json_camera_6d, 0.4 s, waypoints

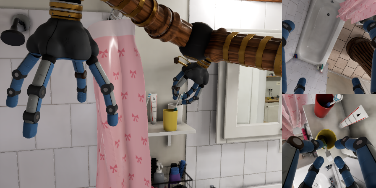R 184 12 1207, -47 78 42, 68 2 73, 45, tips 0 -32 179, 32 0 179, 0 32 179, -32 0 179. L -164 31 528, -13 96 25, 17 -23 96, 195, tips 0 110 179, 110 0 179, 0 -110 179, -110 0 179. Camera 338, 0 -99 -13
{"right": {"position": [0.184, 0.012, 1.207], "rotation": [-0.560, -0.627, 0.542, 0.682, 0.022, 0.731], "gripper": 0.045, "thumb": [0.000, -0.032, 0.179], "index": [0.032, 0.000, 0.179], "middle": [0.000, 0.032, 0.179], "ring": [-0.032, 0.000, 0.179]}, "left": {"position": [-0.164, 0.031, 0.528], "rotation": [-0.978, -0.163, 0.131, 0.166, -0.231, 0.959], "gripper": 0.195, "thumb": [0.000, 0.110, 0.179], "index": [0.110, 0.000, 0.179], "middle": [0.000, -0.110, 0.179], "ring": [-0.110, 0.000, 0.179]}}

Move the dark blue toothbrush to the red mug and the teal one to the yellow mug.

{"right": {"position": [0.201, -0.025, 1.183], "rotation": [-0.560, -0.627, 0.542, 0.682, 0.022, 0.731], "gripper": 0.057, "thumb": [0.000, -0.040, 0.179], "index": [0.040, 0.000, 0.179], "middle": [0.000, 0.041, 0.179], "ring": [-0.041, 0.000, 0.179]}, "left": {"position": [-0.164, 0.031, 0.528], "rotation": [-0.978, -0.164, 0.130, 0.167, -0.232, 0.958], "gripper": 0.195, "thumb": [0.000, 0.110, 0.179], "index": [0.110, 0.000, 0.179], "middle": [0.000, -0.110, 0.179], "ring": [-0.110, 0.000, 0.179]}}
